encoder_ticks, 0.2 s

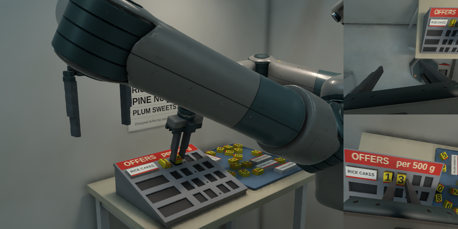R joints 101 14 -102 99 -99 81 95, 644 1 119, 30 -5 -95, -16 -99 0, 29. L joints 146 60 -125 104 118 -99 38, 500 418 335, 0 0 -100, 0 -100 0, 128. Torso joints 619. Base. Camera -121 850 510, 67 -72 -20, -73 -68 -2
3202,2209,890,3170,927,2964,3126,29,3706,2733,628,3237,3390,923,2484,128,619,0,0,2048

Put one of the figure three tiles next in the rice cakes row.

3198,2209,885,3173,914,2960,3132,23,3706,2733,628,3237,3390,923,2484,128,619,0,0,2048
